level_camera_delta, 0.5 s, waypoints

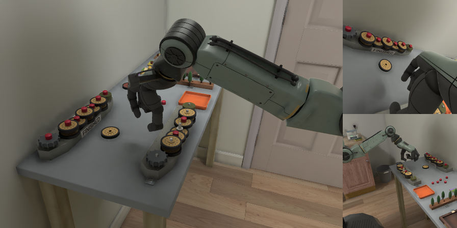R -55 379 600, 0 100 0, -53 1 85, 35, tips 21 19 135, 20 94 137, 8 52 89, -13 49 79. Base. Camera 1198, 2 51 86, 100 -3 0

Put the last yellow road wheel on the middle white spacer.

R415520550500535500501t500500500i500500500m500500500r500500500 B499500500
